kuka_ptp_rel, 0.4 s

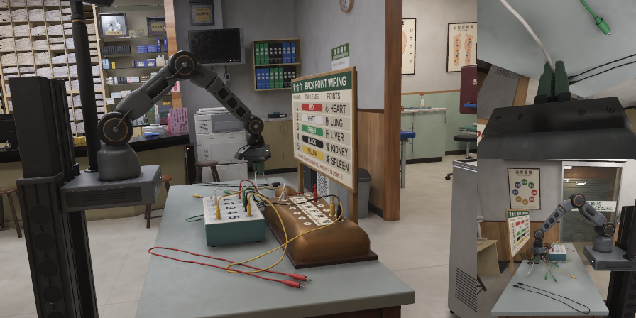R joints -12 44 93 10 35 -45, 568 125 100, 11 12 -99, -75 66 0, 3. Torso joints 546. Base. Camera 323 -1284 390, 11 98 -16, 99 -12 -6

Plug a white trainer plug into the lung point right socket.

PTP_REL {A1 1.58, A2 2.26, A3 3.84, A4 2.19, A5 -5.80, A6 -4.04}
GRIP(0.0)
